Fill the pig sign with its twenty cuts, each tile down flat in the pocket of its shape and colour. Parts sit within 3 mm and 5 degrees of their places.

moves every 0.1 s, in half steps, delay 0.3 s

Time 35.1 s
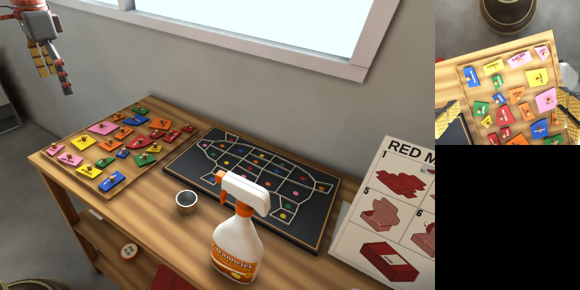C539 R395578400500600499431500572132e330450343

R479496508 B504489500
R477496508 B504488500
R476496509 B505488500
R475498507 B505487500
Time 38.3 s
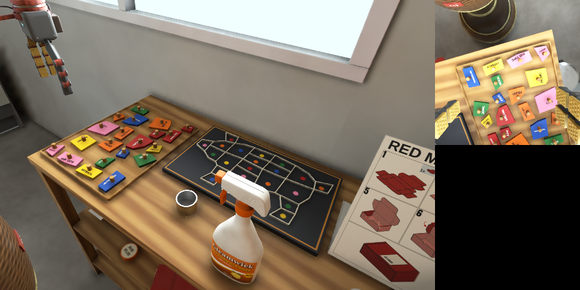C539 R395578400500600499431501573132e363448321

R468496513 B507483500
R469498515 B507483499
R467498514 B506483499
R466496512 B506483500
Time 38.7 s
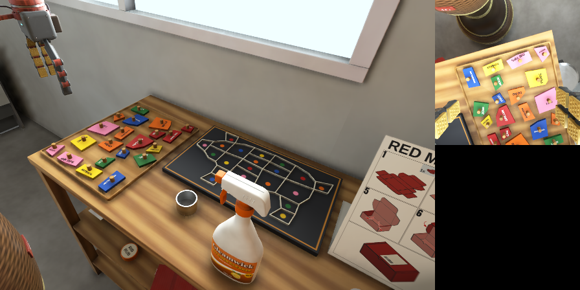C539 R395578400500600499431501573132e368448319

R468496511 B506483500
R468496511 B506484500
R470498512501500502500 B506484500
R468498513 B506484500
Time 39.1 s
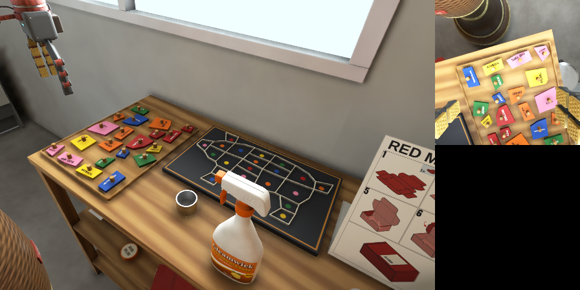C539 R395578400500600499431501573132e374449317

R468496513 B506484500
R470496512 B506484500
R470496512 B506484500
R469496510 B506484500
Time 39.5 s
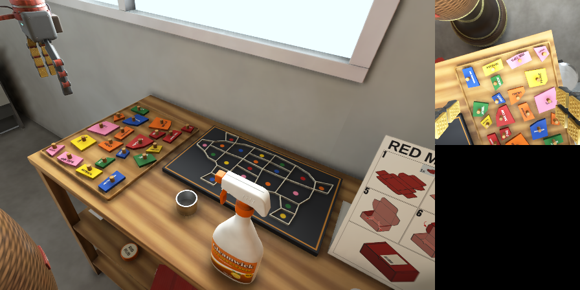C539 R395578400500600499431501573132e379449316

R469496510 B506485500
R472496511 B506485500
R472498511 B506486500
R474498510 B505486500
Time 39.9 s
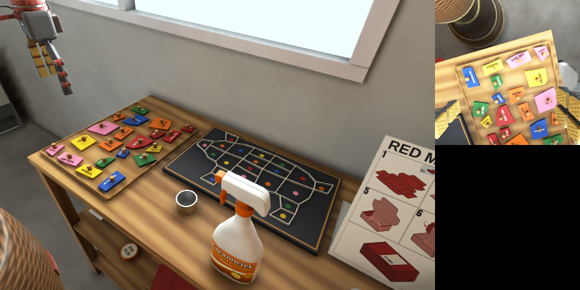C539 R395578400500600499431501573132e384449314

R474496510 B505486500
R473496508 B505486500
R475496507 B505487500
R476496509 B505487500
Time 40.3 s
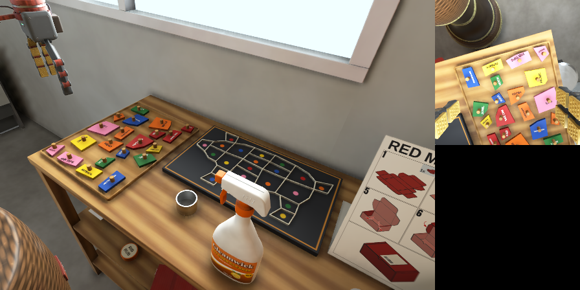C539 R395578400500600499431501573132e389450314

R476496511 B505487500
R477496508 B504488500
R478498506 B504489500
R477496507 B504489500
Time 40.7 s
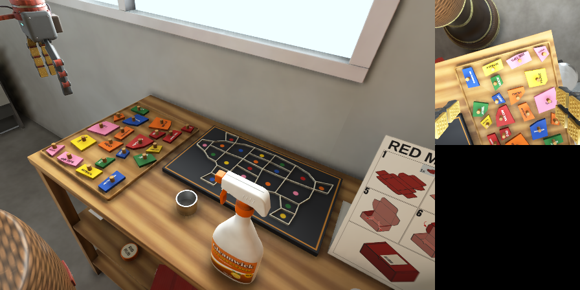C539 R395578400500600499431501573132e393450313

R477496508 B504489500
R481496507 B504489500
R483498506 B504490500
R483498506 B504490500
